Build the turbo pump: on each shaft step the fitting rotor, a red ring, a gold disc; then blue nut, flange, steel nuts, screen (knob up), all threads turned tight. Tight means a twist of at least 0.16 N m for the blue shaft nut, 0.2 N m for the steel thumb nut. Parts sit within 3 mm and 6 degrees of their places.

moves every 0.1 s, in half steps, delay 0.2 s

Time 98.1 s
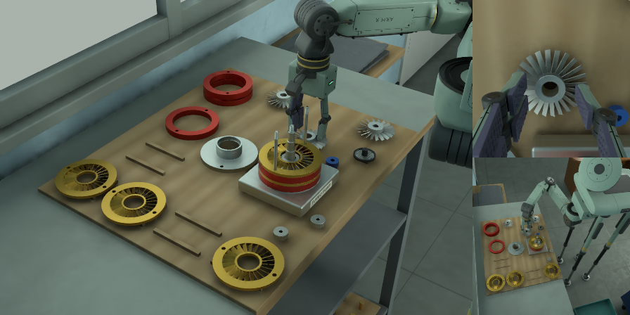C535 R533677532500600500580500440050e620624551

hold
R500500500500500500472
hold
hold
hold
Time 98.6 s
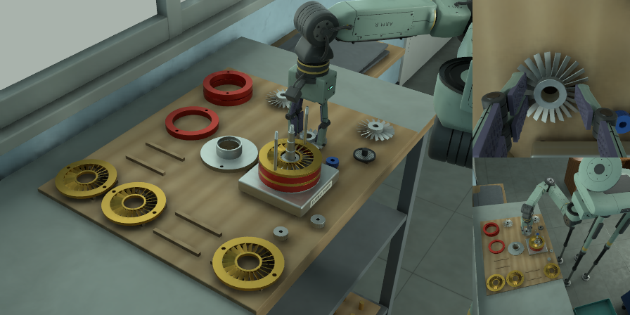C535 R533679532500600500580500440050e621625551

hold
hold
hold
hold
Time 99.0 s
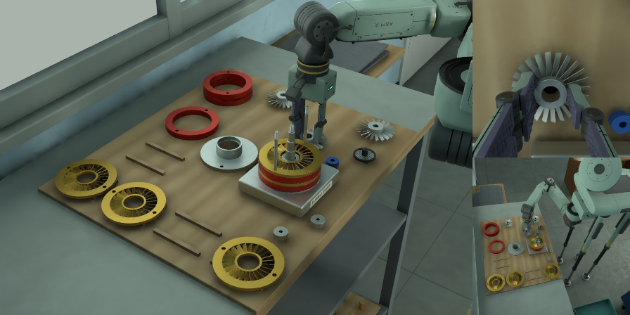C535 R533679532500600500580500440032e621625551

hold
R500500500
hold
hold
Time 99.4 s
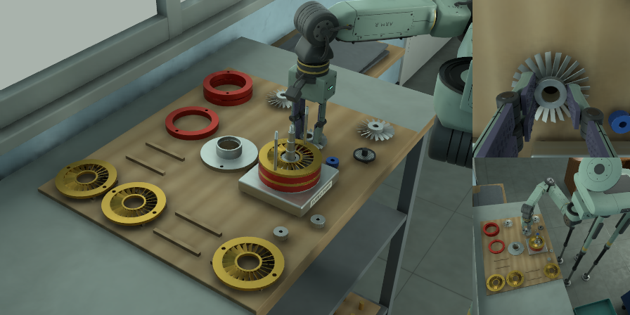C535 R533679532500600500580500440032e621625551

R498482498500498500500
R498462494500494500500
R497442488500490500500
R495432484500488500500
R493428481500486500500
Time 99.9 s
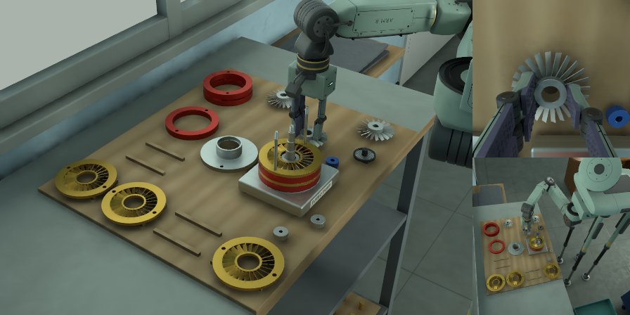C535 R533675531500600500581500442032e620623551

R493426480500486500500
R493428480498486500500e489438485
R493426480498486500500e491430481
R493428480500488500500e487446485
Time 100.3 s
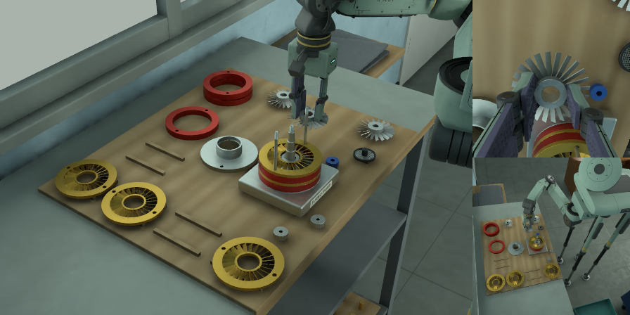C535 R531661527500600501586500450032e617616551

R492430477500488500500e480464493
R492432475500486500500e476470494
R490436467500486500500e470468494
R482456447500484500500e458472499
